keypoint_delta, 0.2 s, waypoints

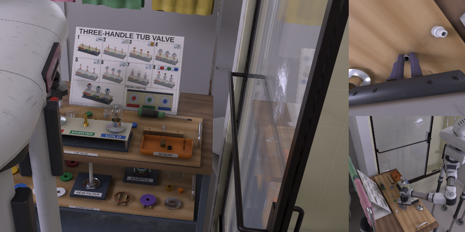R -385 836 1338, 0 100 0, 65 0 76, 15. Base. Camera 1700, 3 52 85, 100 -7 0

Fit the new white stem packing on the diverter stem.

R500501500502500503497500496 B500500500
